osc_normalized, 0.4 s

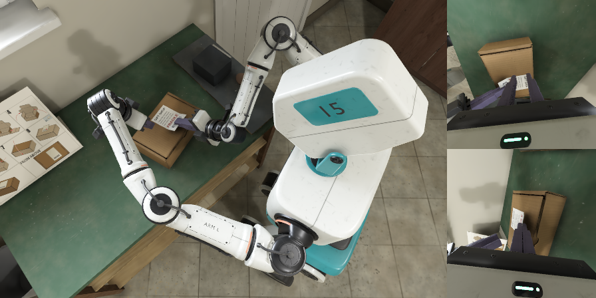R 538 4 109, 84 0 -54, -54 0 -84, 0. L 617 78 151, 0 -34 -94, 100 0 0, 28. Base. Camera 150 358 1052, 20 -34 -92, -86 -51 1

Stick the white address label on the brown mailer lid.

[0.000, 0.000, 0.000, 0.000, 0.000, 0.000, 1.00, -0.040, -0.209, -0.073, 0.000, 0.000, 0.000, 0.56, 0.000, 0.000, 0.000]
